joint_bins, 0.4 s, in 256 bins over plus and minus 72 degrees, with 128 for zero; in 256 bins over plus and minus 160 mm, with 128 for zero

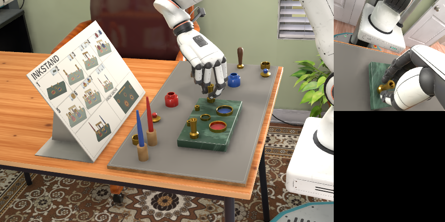R joints 8 20 97 -31 122 153, 470 -33 822, 0 1 -100, -91 42 0, 16, tips 21 47 177, 34 84 178, 9 84 178, -14 60 81, -32 59 73. Torso joints 322. Camera -6 1199 1513, 40 -77 -50, -91 -41 -8

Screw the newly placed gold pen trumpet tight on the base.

109 123 135 96 123 79 40 128 128 128 128 128 128 128 128 128 128 127 133 129 126 135 128
